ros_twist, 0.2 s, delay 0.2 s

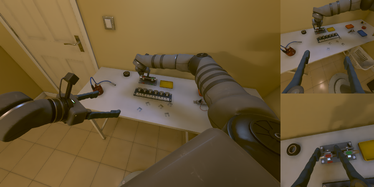R 724 -414 70, 44 -37 -82, -66 -75 -2, 50. L 395 -39 275, 33 -70 -64, -93 -35 -9, 124. Camera 90 -37 626, 60 -32 -73, -47 -88 0

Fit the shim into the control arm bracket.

right_twist: {linear: {x: -0.055, y: 0.055, z: 0.119}, angular: {x: 0.00, y: 0.00, z: 0.00}}
right_gripper: {position: 0.050}
left_twist: {linear: {x: 0.000, y: 0.001, z: 0.000}, angular: {x: 0.00, y: 0.00, z: 0.00}}
left_gripper: {position: 0.124}
